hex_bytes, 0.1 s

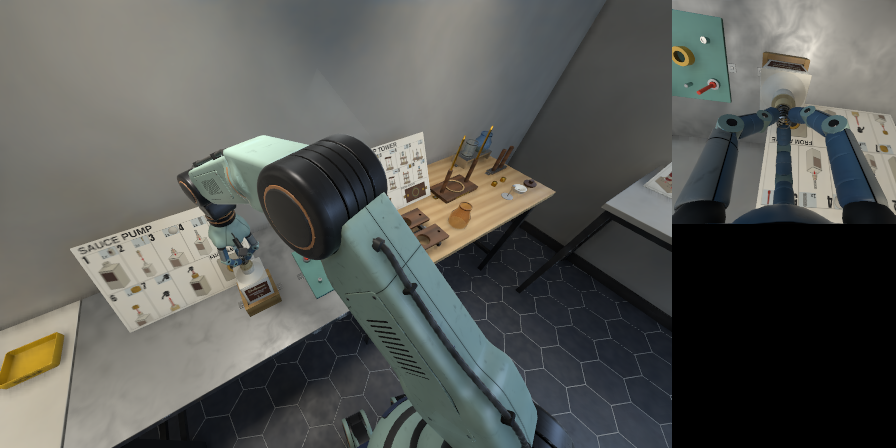R -260 557 389, 1 100 -1, -99 0 -14, 13, tips 0 -14 146, 12 7 147, -13 7 146. Base. Camera 794, 0 74 67, 100 0 0

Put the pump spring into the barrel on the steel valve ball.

7FB801829800800800FFF800800800800800800800800800800800800
